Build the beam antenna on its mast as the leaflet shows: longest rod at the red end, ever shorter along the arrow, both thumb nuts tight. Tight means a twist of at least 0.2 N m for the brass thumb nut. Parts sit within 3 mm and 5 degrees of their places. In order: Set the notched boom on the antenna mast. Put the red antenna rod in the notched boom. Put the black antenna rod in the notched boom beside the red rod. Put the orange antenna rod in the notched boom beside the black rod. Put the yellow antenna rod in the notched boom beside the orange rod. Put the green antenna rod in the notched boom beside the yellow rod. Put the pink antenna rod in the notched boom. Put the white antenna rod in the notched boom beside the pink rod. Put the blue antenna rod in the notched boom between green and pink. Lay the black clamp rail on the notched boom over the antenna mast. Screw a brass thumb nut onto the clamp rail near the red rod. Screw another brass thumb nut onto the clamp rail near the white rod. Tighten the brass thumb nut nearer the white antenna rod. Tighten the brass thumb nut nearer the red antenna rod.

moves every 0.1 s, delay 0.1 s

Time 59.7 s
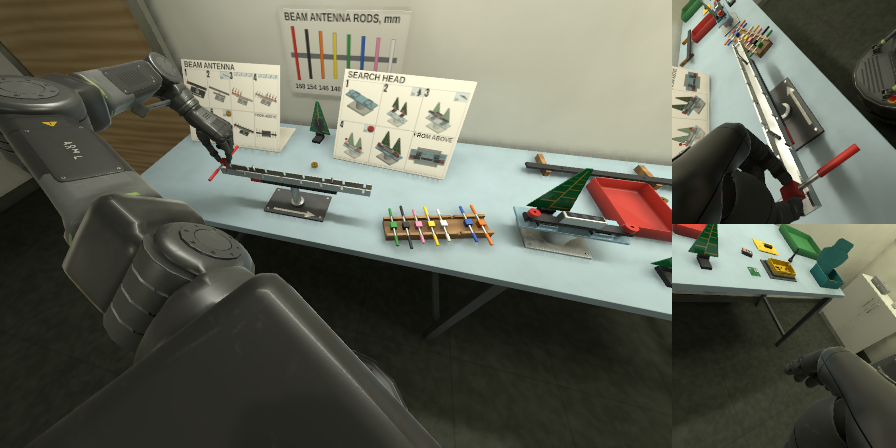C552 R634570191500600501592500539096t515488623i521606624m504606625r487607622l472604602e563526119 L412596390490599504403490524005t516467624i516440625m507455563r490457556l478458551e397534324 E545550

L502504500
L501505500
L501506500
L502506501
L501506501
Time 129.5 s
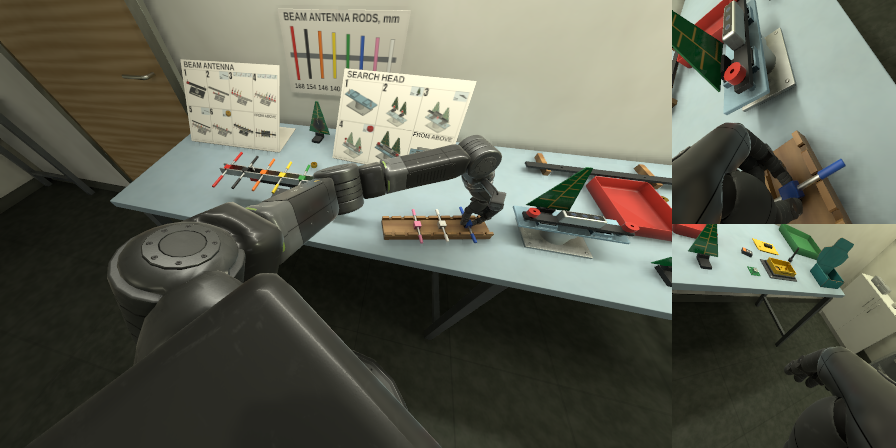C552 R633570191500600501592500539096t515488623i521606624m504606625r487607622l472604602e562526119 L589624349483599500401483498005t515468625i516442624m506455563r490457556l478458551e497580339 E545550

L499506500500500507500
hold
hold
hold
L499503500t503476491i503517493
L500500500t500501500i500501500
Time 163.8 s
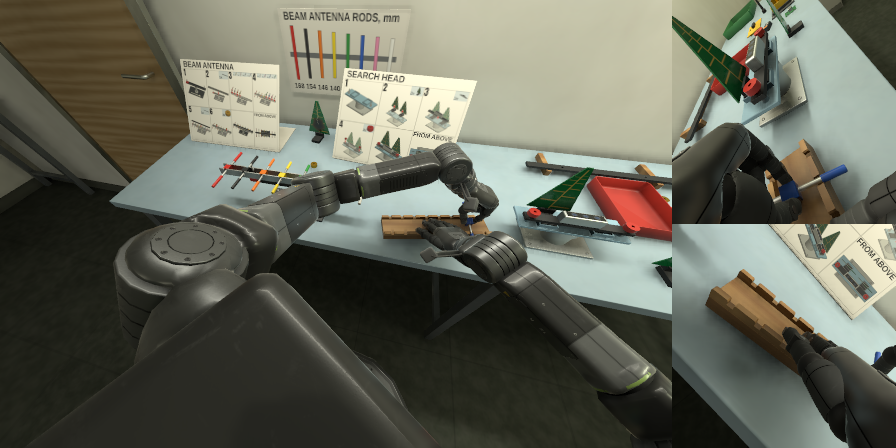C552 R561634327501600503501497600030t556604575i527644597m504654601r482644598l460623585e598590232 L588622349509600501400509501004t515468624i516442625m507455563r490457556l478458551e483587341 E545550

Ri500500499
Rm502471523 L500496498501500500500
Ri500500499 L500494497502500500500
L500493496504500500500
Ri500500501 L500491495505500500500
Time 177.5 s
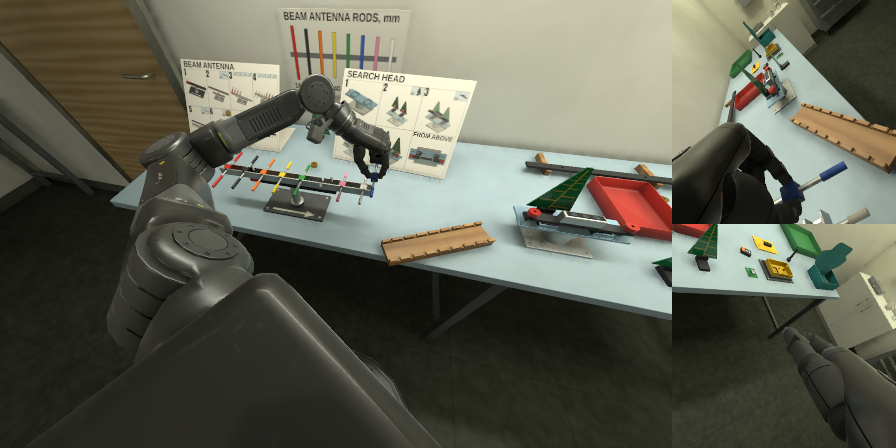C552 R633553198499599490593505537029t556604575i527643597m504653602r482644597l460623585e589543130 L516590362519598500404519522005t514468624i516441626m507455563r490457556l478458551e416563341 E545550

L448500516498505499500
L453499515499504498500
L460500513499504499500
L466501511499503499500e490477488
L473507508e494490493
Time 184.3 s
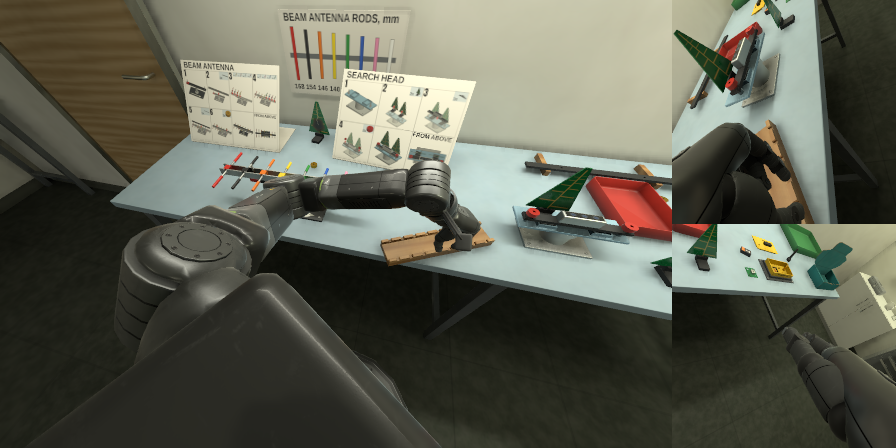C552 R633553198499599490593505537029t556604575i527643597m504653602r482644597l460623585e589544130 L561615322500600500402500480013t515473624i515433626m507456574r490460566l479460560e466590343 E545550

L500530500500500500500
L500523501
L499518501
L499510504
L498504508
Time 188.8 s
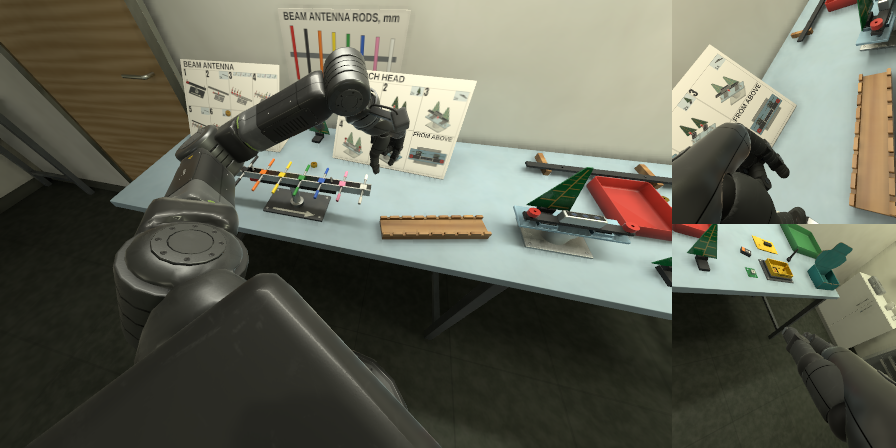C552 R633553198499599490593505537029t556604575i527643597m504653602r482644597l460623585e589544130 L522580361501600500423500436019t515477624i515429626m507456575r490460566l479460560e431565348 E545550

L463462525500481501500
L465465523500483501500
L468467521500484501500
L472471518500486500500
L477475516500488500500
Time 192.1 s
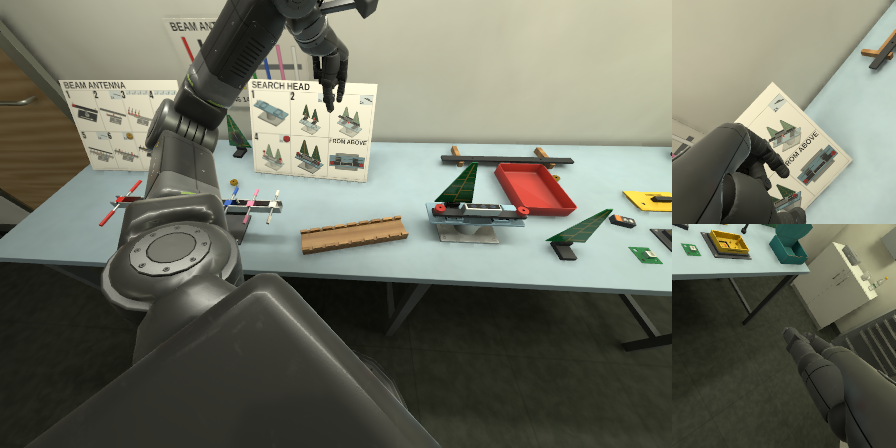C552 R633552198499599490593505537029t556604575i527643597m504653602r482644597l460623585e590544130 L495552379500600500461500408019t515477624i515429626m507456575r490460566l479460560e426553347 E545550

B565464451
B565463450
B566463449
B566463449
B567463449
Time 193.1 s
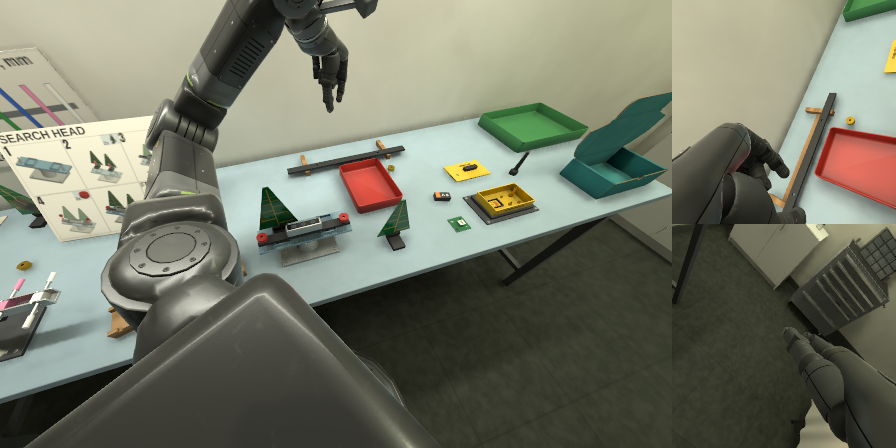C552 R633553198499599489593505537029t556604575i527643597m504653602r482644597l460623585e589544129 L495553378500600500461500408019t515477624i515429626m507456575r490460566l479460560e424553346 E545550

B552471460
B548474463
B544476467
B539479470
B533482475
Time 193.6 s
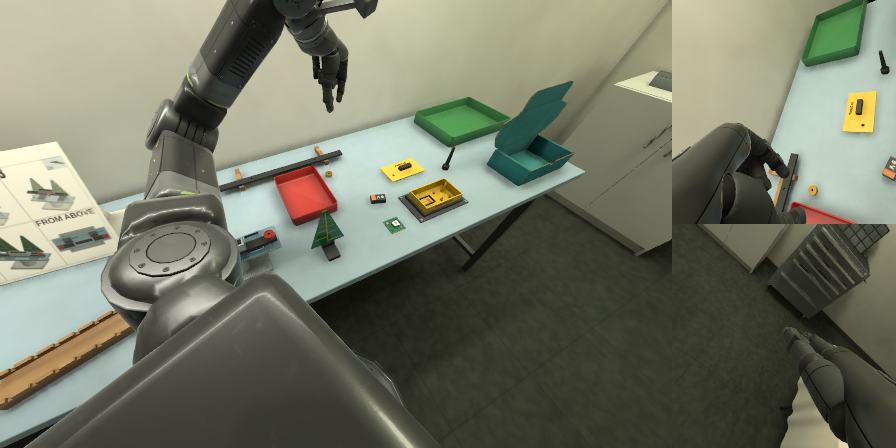C552 R633553198499599490593505537029t556604575i527643597m504653602r482644597l460623585e589544130 L495552378500600500461500408019t515477624i515429626m507456575r490460566l479460560e424553347 E545550

B528486479
B522489484
B515492488
B509495493
hold
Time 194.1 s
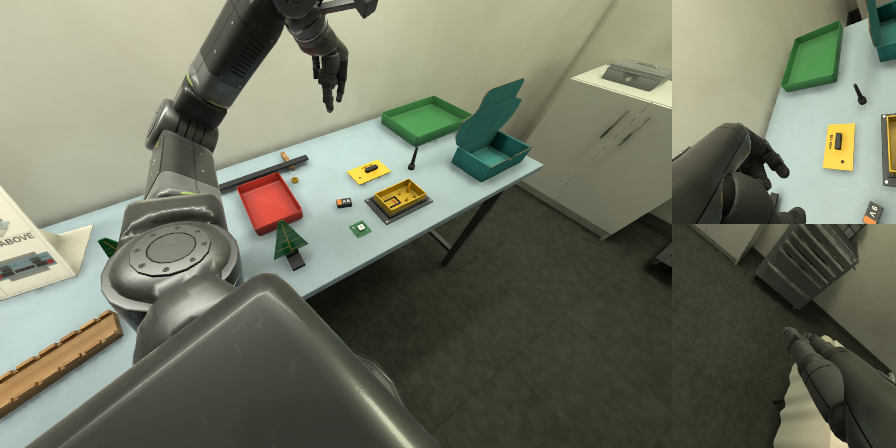C552 R633553198499599489593505537029t556604575i527643597m504653602r482644597l460623585e588544129 L495553378500600500461499408019t515477624i515429626m507456575r490460566l479460560e424553346 E545550

hold
hold
hold
hold
hold
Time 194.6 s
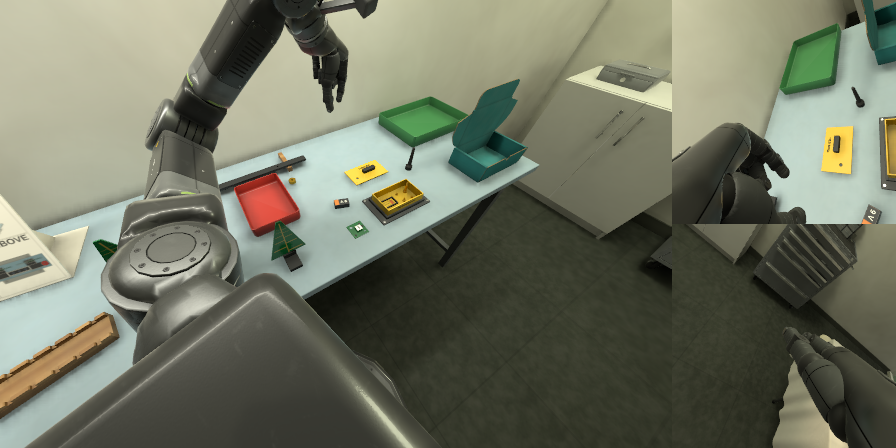C552 R633553198499599490593505537029t556604575i527643597m504653602r482644597l460623585e590544130 L495552378500600500461500408019t515477624i515429626m507456575r490460566l479460560e425553347 E545550

L494505503500498500500
L485511506500495500500
L473519509500491500500
L467523511500489500500
L460529513500487500500
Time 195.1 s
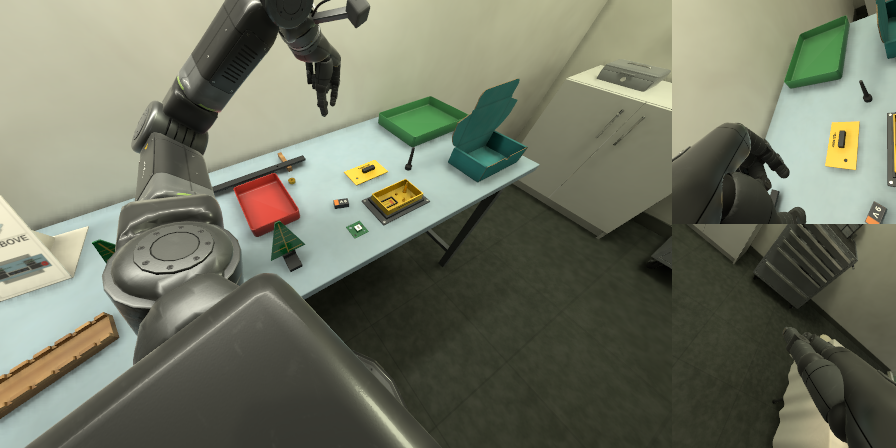C552 R633553198499599490593505537029t556604575i527643597m504653602r482644597l460623585e589544130 L490556380500600500466500406019t515477624i515429626m507456575r490460566l479460560e419553344 E545550

L456532514500486500500
L453535515500485500500
L451535516500484500500
L452535516500484500500
L452535517500484500500e481480472
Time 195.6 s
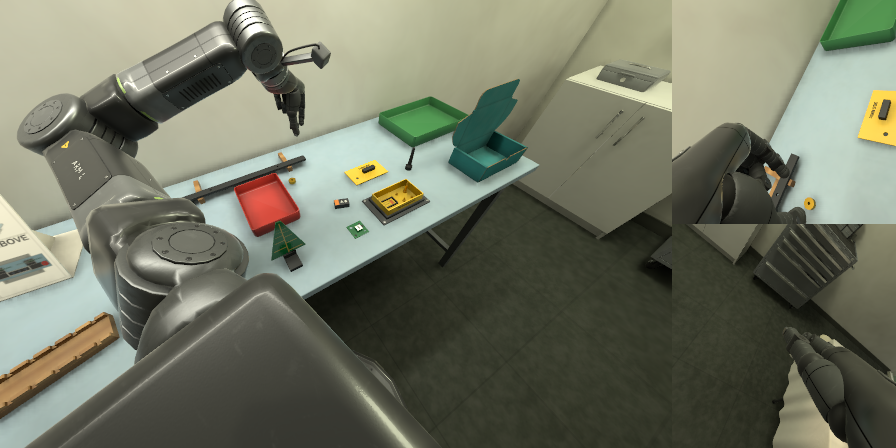C552 R633553198499599490593505537029t556604575i527643597m504653602r482644597l460623585e590544130 L469572387500600500489500401019t515477624i515429626m507456575r490460566l479460560e399541327 E545550

L453536517500484500500
L452536517500484500500
L452536516500484500500
L451535516500484501500
L452535516500484501500
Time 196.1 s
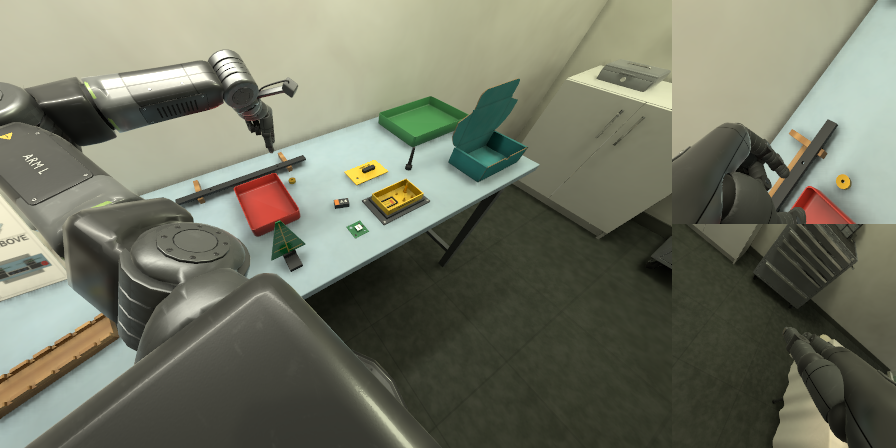C552 R633553198499599490593505537029t556604575i527643597m504653602r482644597l460623585e590544130 L447588394500600499515499401019t515477624i515429626m507456575r490460566l479460560e392533317 E545550

L454534516501485501500
L457532515501486500500
L460529514501487500500
L464526512500488500500
L470524510500489501500
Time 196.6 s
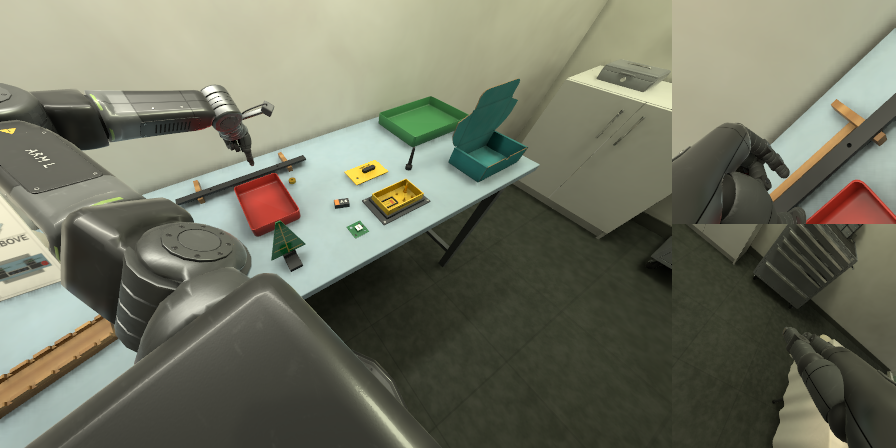C552 R633553198499599490593505537029t556604575i527643597m504653602r482644597l460623585e590544130 L425604401501600500538500408019t515477624i515429626m507456575r490460566l479460560e392532316 E545550

L477522508500492501500
L484521506500494501500
L492519504
L498516502
L501510500
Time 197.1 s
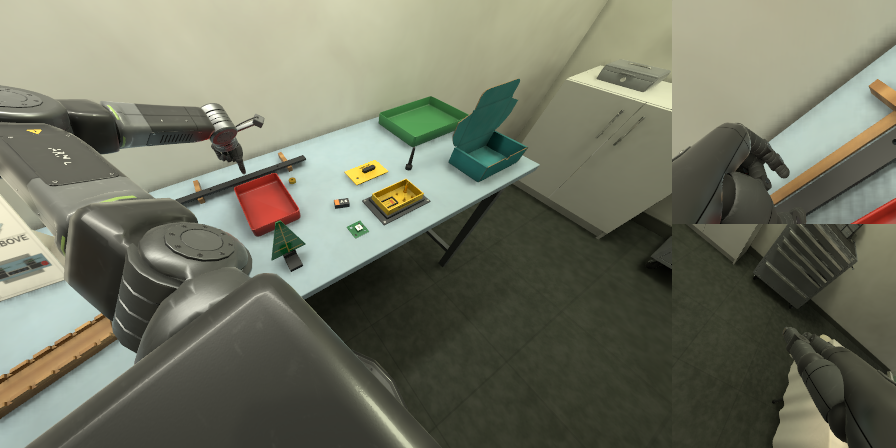C552 R633553198499599490593505537029t556604575i527643597m504653602r482644597l460623585e590544130 L414615405500600499549499413019t515477624i515429626m507456575r490460566l479460560e394535319 E545550

hold
L501500500
hold
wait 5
L501507499
L502514499
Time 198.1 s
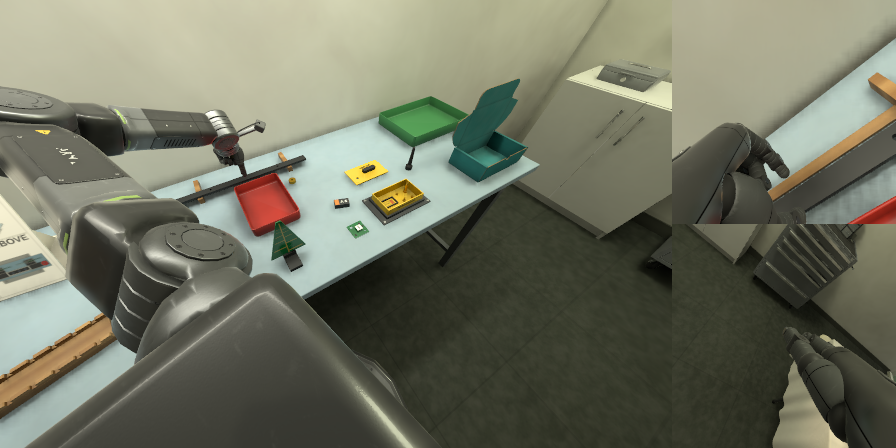C552 R633553198499599490593505537029t556604575i527643597m504653602r482644597l460623585e590544130 L414618405500600500549500413019t515477624i515429626m507456575r490460566l479460560e394536320 E545550

L502519499
L501517501
L500511500
L501505500
hold
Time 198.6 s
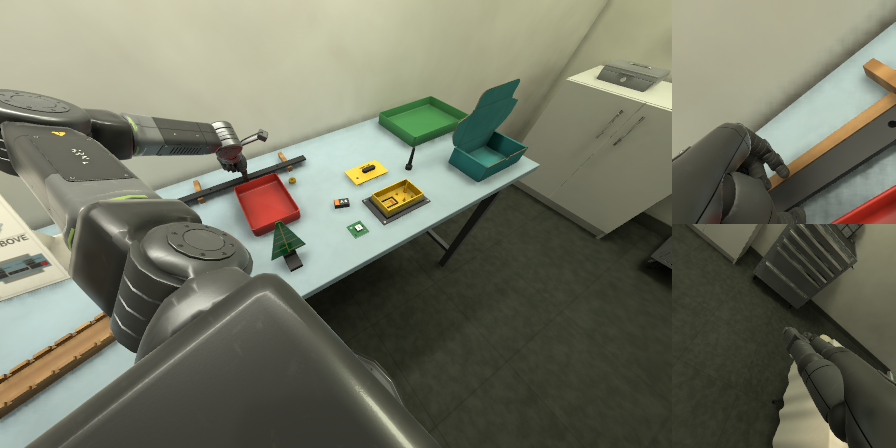C552 R633553198499599490593505537029t556604575i527643597m504653602r482644597l460623585e590544130 L414625405500600499549500413019t515477624i515429626m507456575r490460566l479460560e395538322 E545550

hold
hold
Lt500494500i500506500
hold
Lt500494500i500507500
Lt500495500i500502499
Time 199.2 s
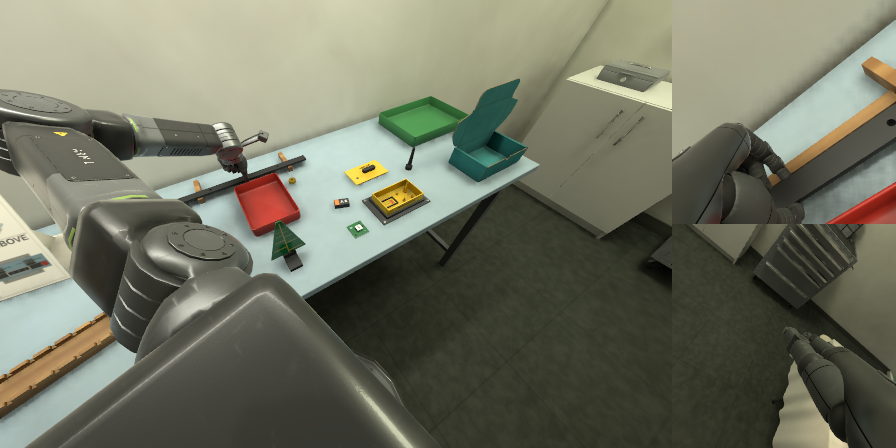C552 R633553198499599490593505537029t556604575i527643597m504653602r482644597l460623585e590544130 L414625405500600499549500413013t515473624i515434626m507456575r490460566l479460560e395538322 E545550

Lt501494499i501508498m500500499r500500499l500500499
Lt501488496i502515495m500500497r500500497l500500497
Lt502482494i503520493
Li503519494m500500497r500500497l501500497
L501494500t502481494m500500497r500500497l501499498
L501485500t501481494m500500497l501499498
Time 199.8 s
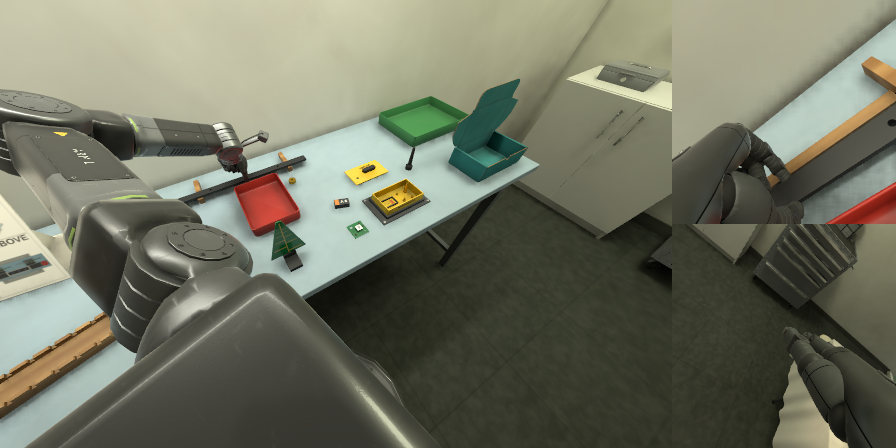C552 R633553198499599490593505537029t556604575i527643597m504653602r482644597l460623585e590544130 L414625405500600499549500413010t515471624i516436625m507456571r490460563l479460556e395538322 E545550

L502473500m500500497r500500497l500500498
L503465500
L508461497500502500500m500500497r500499497l500500498e492491486
L517463493500504500500
L527463489500507500500m500500497r500499498l500499498
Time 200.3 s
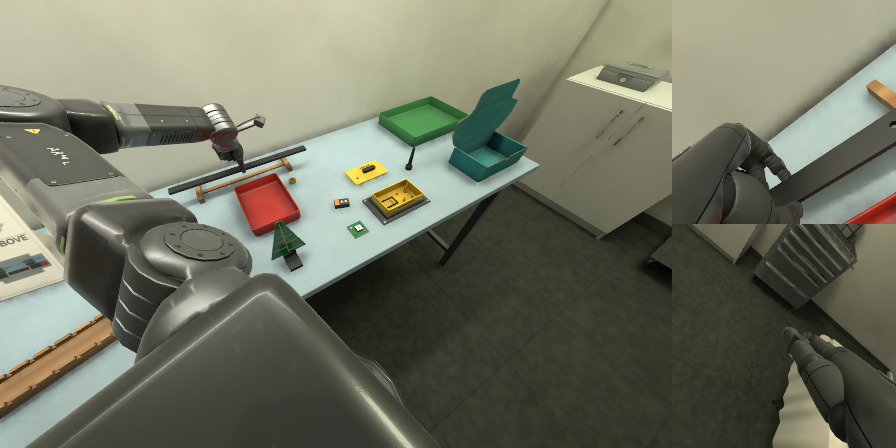C552 R633553198499599490593505537029t556604575i527643597m504653602r482644597l460623585e590544130 L416612404500600500548500412010t515471624i516436626m507456567r490459558l479460553e393534318 E545550

L535462485500509500500
L539459483500510500500t503482495m500499497r500499498
L542457482500510500500
L543456482500511500500
L543457482499511500500t502482494r499498499l500499499
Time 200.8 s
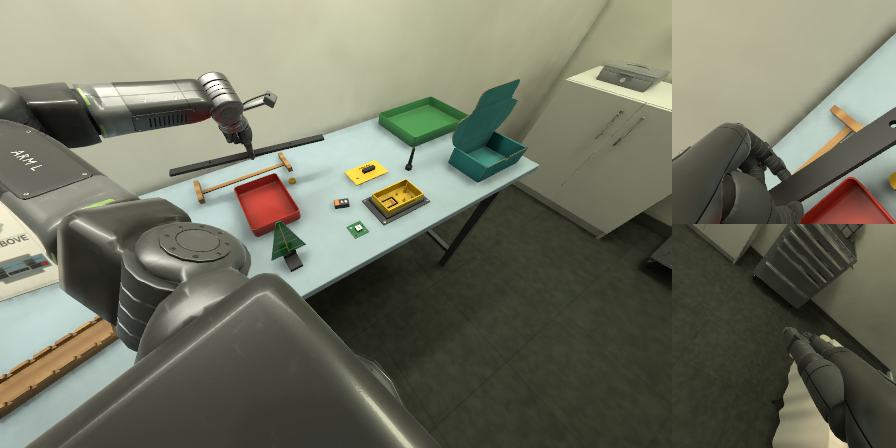C552 R633553198499599490593505537029t556604575i527643597m504653602r482644597l460623585e590544130 L432594397500600501535501406011t515471624i516436626m507455563r490458556l478459552e391531314 E545550

L542457482499511500500
L543457483499511499500
L542457483500511499500
L540459484500511500500
L536463485500510500500
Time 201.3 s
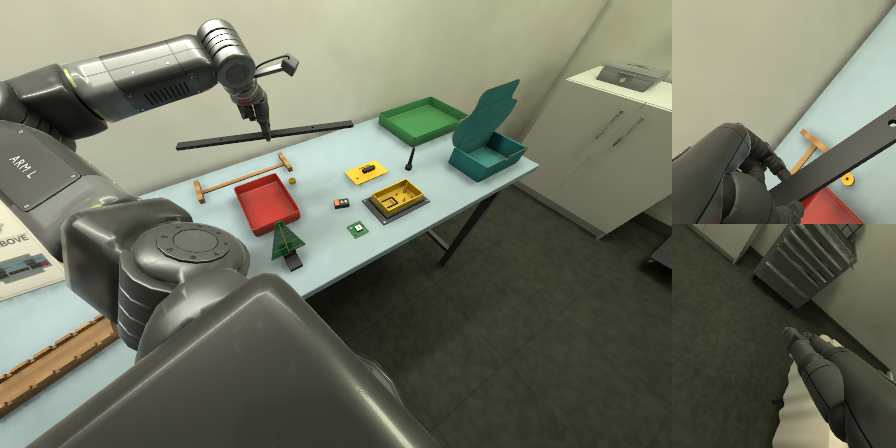C552 R633553198499599490593505537029t556604575i527643597m504653602r482644597l460623585e590544130 L452573388500600501518501402010t516471624i516436626m507455563r490457555l478458551e392532316 E545550

L533467486499508500500e514520525
L529471489499507500500e517522527
L525475491499506500500e520523528
L520480493500505500500e519520524
L516484494500504500500e518518520
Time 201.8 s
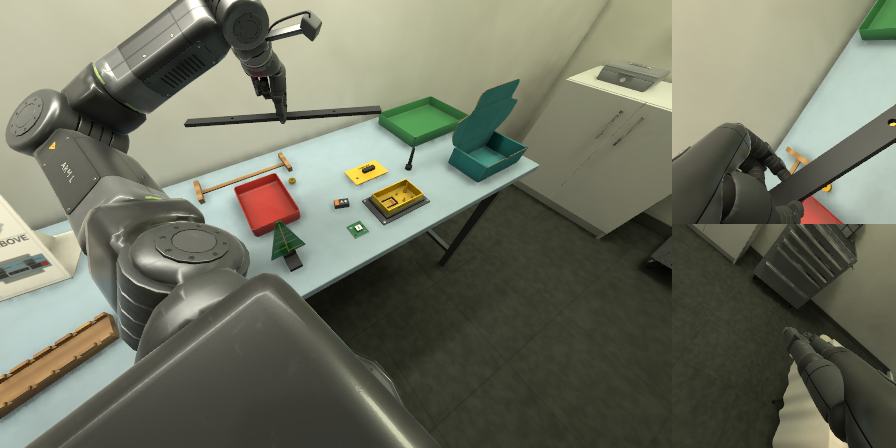C552 R633553198499599490593505537029t556604575i527643597m504653602r482644597l460623585e590544130 L465559382500600500505500400010t516471624i516436626m507455563r490457555l478458551e399541327 E545550

L511489496e513514514
Le508508508
L502498500
hold
hold
B498501502
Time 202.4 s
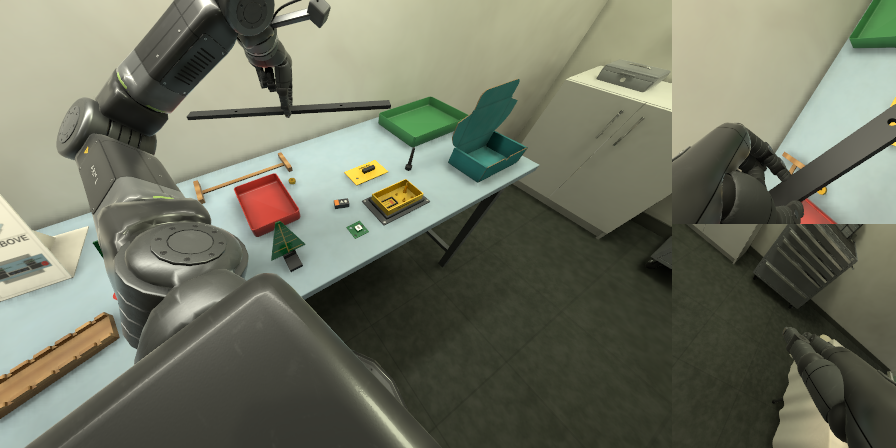C552 R633553198499599490593505537029t556604575i527643597m504653602r482644597l460623585e589544130 L469556380500600500503500400010t516471624i516436626m507455563r490457555l478458551e404546333 E545550

B494503509
B487505519
B480508530
B473511541
B467513551
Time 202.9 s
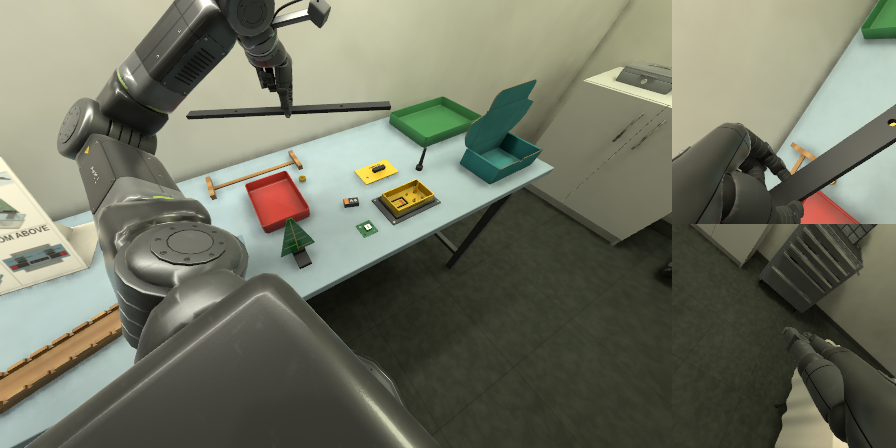C552 R633553198499599489593505537029t556604575i527643597m504653602r482644597l460623585e588543129 L468556380499600500502500400010t516471624i516436626m507455563r490457555l478458551e403546333 E545550

B461515559
B456517566
B452518571
B448519577
B446519580
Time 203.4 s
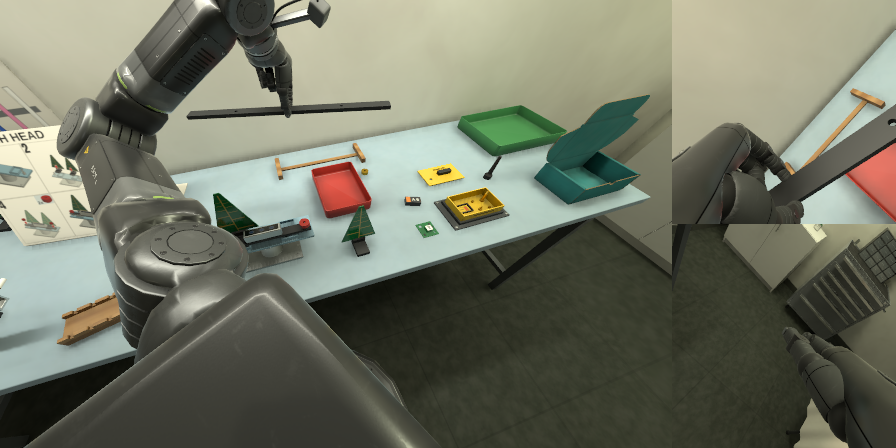C552 R633553198499599489593505537029t556604575i527643597m504653602r482644597l460623585e589544129 L469556380500600500503500400010t516471624i516436626m507455563r490457555l478458551e404546333 E545550

B444519583
B443520584
B443520584
B445520582
B447519580
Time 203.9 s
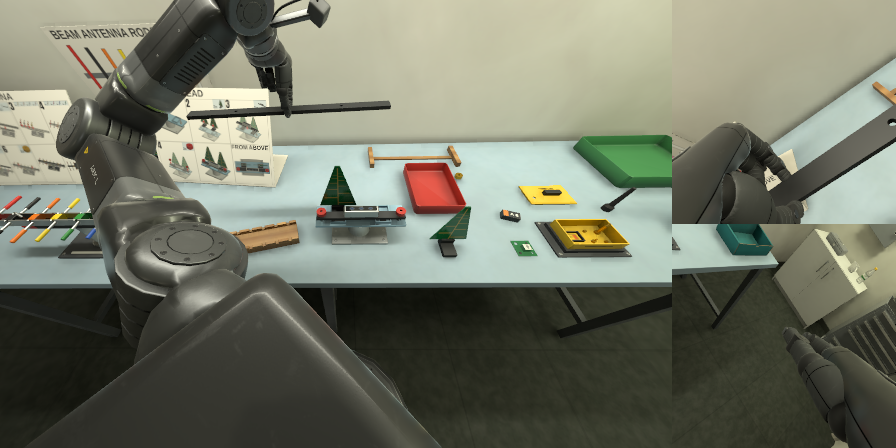C552 R633553198499599489593505537029t556604575i527643597m504653602r482644597l460623585e590544130 L469556380500600500502500400010t516471624i516436626m507455563r490457555l478458551e405546333 E545550

B451518574
B453517570
B459515562
B464513554
B470512545
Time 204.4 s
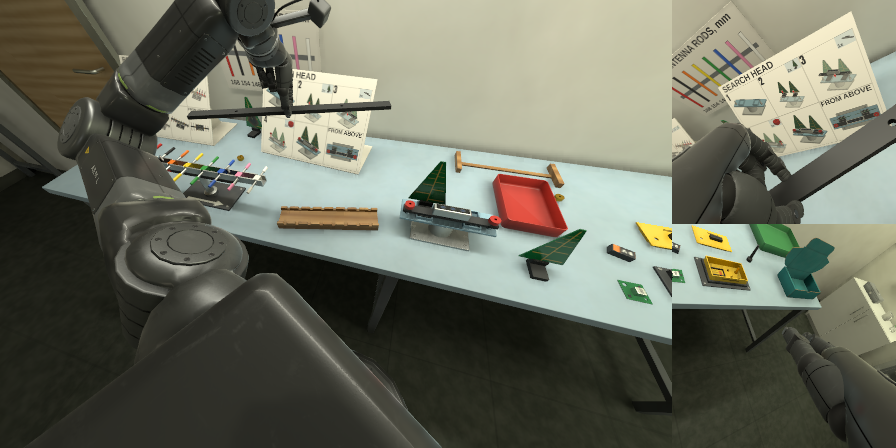C552 R633553198499599489593505537029t556604575i527643597m504653602r482644597l460623585e590544130 L469556380500600500502500400010t515471624i516436626m507455563r490457555l478458551e405546333 E545550

B477510534
B484507524
B491504514
hold
hold
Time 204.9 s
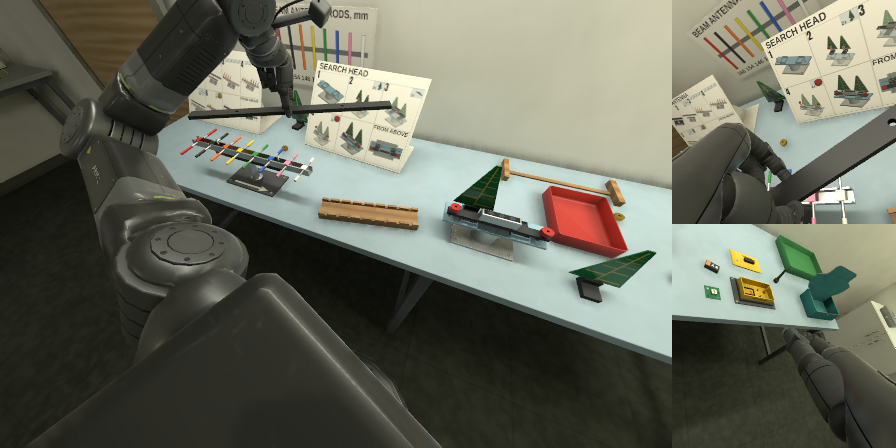C552 R633553198499599489593505537029t556604575i527643597m504653602r482644597l460623585e591544130 L469556381500600500502500400010t515471624i516436626m507455563r490457555l478458551e406547334 E545550

hold
hold
hold
hold
hold
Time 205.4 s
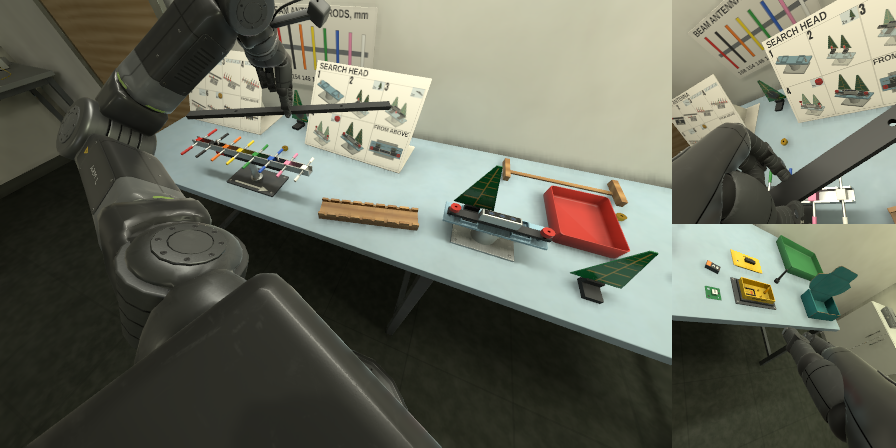C552 R633553198499599490593505537029t556604575i527643597m504653602r482644597l460623585e589544130 L469556380500600500502500400010t515471624i516436626m507455563r490457555l478458551e404546333 E545550

hold
L495504505500502500500
L487509510500504500500
L476514515500506501500
L470518519500508500500
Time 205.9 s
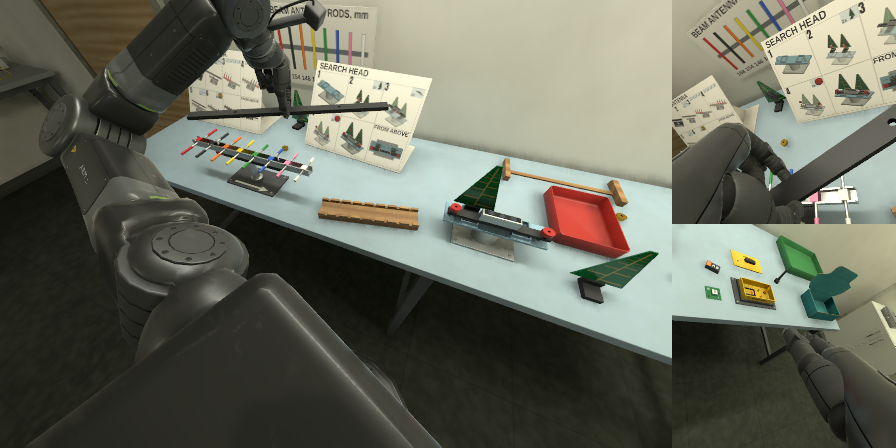C552 R633553198499599490593505537029t556604575i527643597m504653602r482644597l460623585e589544130 L466557381500600500500500400010t515471624i516436626m507455563r490457555l478458551e401543329 E545550

L464522523501510500500
L459525527501512500500
L456527529501512500500
L455528529501512500500
L456527528501512500500
